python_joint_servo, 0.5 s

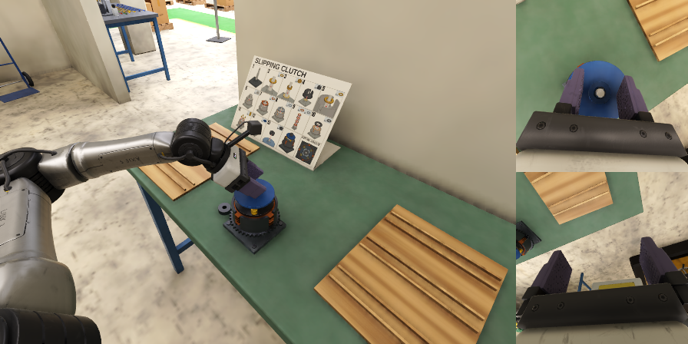R joints 128 7 -104 66 -52 99 -123, 534 1 392, 0 0 -100, 0 -100 0, 94. L joints 116 101 -109 126 -90 52 0, 420 443 167, 65 -31 -69, -43 -90 0, 47. Torso joints 261. Base. Camera 203 72 569, 39 65 -65, 86 -52 0
right.servo_j([2.241, 0.129, -1.811, 1.150, -0.910, 1.723, -2.150])
right.gripper.move(0.094)
left.servo_j([2.021, 1.771, -1.896, 2.202, -1.571, 0.911, -0.006])
left.gripper.move(0.047)
torso.move(0.261)
base.move(0.000, 0.000, 0.000)

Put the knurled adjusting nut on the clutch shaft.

right.servo_j([2.242, 0.129, -1.810, 1.149, -0.909, 1.725, -2.151])
left.servo_j([2.123, 1.767, -1.781, 2.109, -1.395, 1.180, -0.130])
left.gripper.move(0.050)
